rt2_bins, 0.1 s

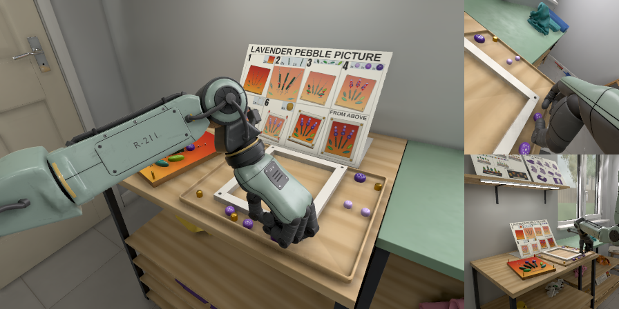R 397 -310 28, 2 12 -99, -18 -98 -12, 12, tips 22 34 129, 23 79 130, 8 53 89, -13 48 80. Base. Camera 50 -395 416, 77 37 -52, 40 -91 -6

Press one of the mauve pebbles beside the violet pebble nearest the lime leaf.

0 128 128 127 128 128 128 226 128 128 128 128 128 128 128 128 128 128 128 128 128 128 128
